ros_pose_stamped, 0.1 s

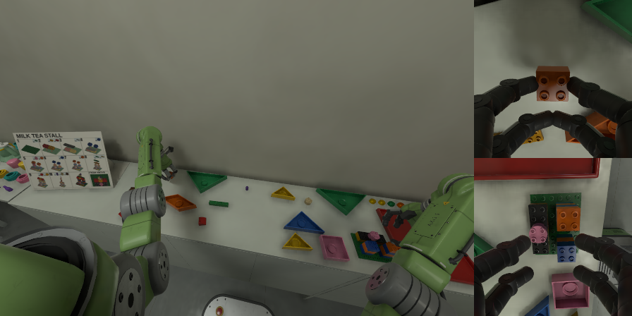R 431 -488 144, 1 0 -100, -100 -2 -1, 43, tips 18 -29 146, 18 30 147, -18 29 146, -18 -29 146. L 571 465 73, 0 0 -100, -24 -97 0, 25, tips 19 20 146, 18 -21 146, -18 -5 141, -18 5 141. Base. Camera 115 15 720, 71 13 -70, 18 -98 0
right_pose: {position: {x: 0.4314, y: -0.4880, z: 0.1443}, orientation: {x: -0.713, y: 0.701, z: -0.001, w: 0.003}}
right_gripper: {position: 0.0427}
right_thumb: {thumb_x: 0.0184, thumb_y: -0.0291, thumb_z: 0.1463}
right_index: {index_x: 0.0184, index_y: 0.0295, index_z: 0.1467}
right_middle: {middle_x: -0.0184, middle_y: 0.0292, middle_z: 0.1464}
right_ring: {ring_x: -0.0184, ring_y: -0.0293, ring_z: 0.1464}
left_pose: {position: {x: 0.5707, y: 0.4645, z: 0.0735}, orientation: {x: -0.993, y: 0.120, z: -0.002, w: 0.000}}
left_gripper: {position: 0.0248}
left_thumb: {thumb_x: 0.0189, thumb_y: 0.0197, thumb_z: 0.1457}
left_index: {index_x: 0.0184, index_y: -0.0211, index_z: 0.1459}
left_middle: {middle_x: -0.0184, middle_y: -0.0050, middle_z: 0.1406}
left_ring: {ring_x: -0.0184, ring_y: 0.0051, ring_z: 0.1407}
base: {forward: 0.0000, left: 0.0000, turn_left: 0.000}

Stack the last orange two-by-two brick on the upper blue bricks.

right_pose: {position: {x: 0.4318, y: -0.4885, z: 0.1452}, orientation: {x: -0.713, y: 0.701, z: 0.000, w: 0.004}}
right_gripper: {position: 0.0425}
right_thumb: {thumb_x: 0.0184, thumb_y: -0.0297, thumb_z: 0.1466}
right_index: {index_x: 0.0184, index_y: 0.0301, index_z: 0.1467}
right_middle: {middle_x: -0.0184, middle_y: 0.0289, middle_z: 0.1464}
right_ring: {ring_x: -0.0184, ring_y: -0.0295, ring_z: 0.1464}
left_pose: {position: {x: 0.5706, y: 0.4643, z: 0.0733}, orientation: {x: -0.993, y: 0.120, z: -0.002, w: 0.001}}
left_gripper: {position: 0.0100}
left_thumb: {thumb_x: 0.0180, thumb_y: -0.0084, thumb_z: 0.1319}
left_index: {index_x: 0.0174, index_y: 0.0179, index_z: 0.1249}
left_middle: {middle_x: -0.0184, middle_y: 0.0151, middle_z: 0.1289}
left_ring: {ring_x: -0.0184, ring_y: -0.0155, ring_z: 0.1285}
base: {forward: 0.0000, left: 0.0001, turn_left: 0.000}
